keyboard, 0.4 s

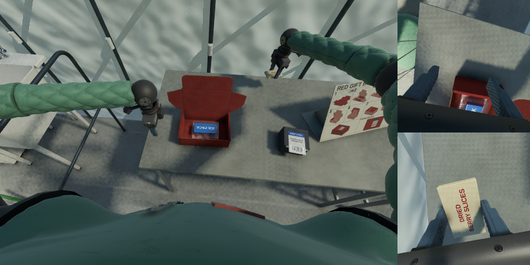R 440 717 811, 0 100 0, 21 0 -98, 53. L -187 659 413, 0 100 0, 7 0 100, 78. Base. Head 3 60. Camera 831, 0 87 50, 100 0 0

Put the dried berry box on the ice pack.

R> a19 r11 s58 e1 x1 L> a13 r53 w21 i4 q8 l9 x3
